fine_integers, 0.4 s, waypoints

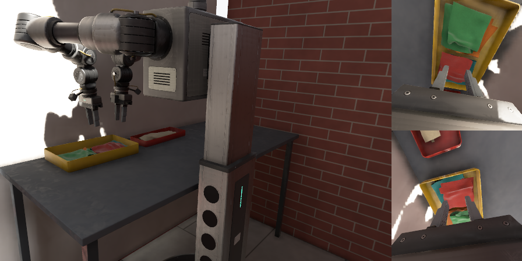R 492 -13 163, 1 8 -100, -100 6 0, 39. L 500 125 163, -1 -12 -99, 100 -6 0, 39. Base. Camera -551 813 448, 57 -79 -25, -80 -59 4
49159,-1284,16255,-21096,22496,802,3939,50017,12531,16265,22249,20993,-1296,3895,0,0,0

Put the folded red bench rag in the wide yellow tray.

46900,-1529,18096,-21160,22574,818,3939,47897,13573,18077,22502,21064,-1119,3895,-1,0,3
